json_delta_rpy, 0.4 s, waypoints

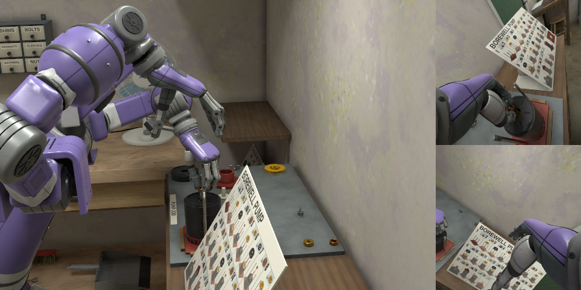R 379 -243 393, 0 0 -100, 100 0 0, 96, tips 15 -12 123, 21 106 124, 4 106 125, -13 107 122. L 418 19 163, 0 1 -100, -70 72 0, 14, tips 16 -33 124, 24 -63 125, 6 -62 125, -10 -43 56. Base. Camera 344 -1233 707, 9 94 -33, 99 -10 -3

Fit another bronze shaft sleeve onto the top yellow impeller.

{"right": {"position": {"x": 0.1, "y": -0.3, "z": 0.3}}, "left": {"position": {"x": -1.3, "y": 1.0, "z": -23.9}, "grip": 0.00, "thumb": {"thumb_x": 1.1, "thumb_y": -10.2, "thumb_z": -3.1}, "index": {"index_x": -1.0, "index_y": 6.0, "index_z": -1.7}, "middle": {"middle_x": -0.2, "middle_y": 5.4, "middle_z": -2.0}, "ring": {"ring_x": 0.0, "ring_y": 0.8, "ring_z": 0.6}}, "base": {"forward": 0.0, "left": 0.1, "turn_left": 0.0}}
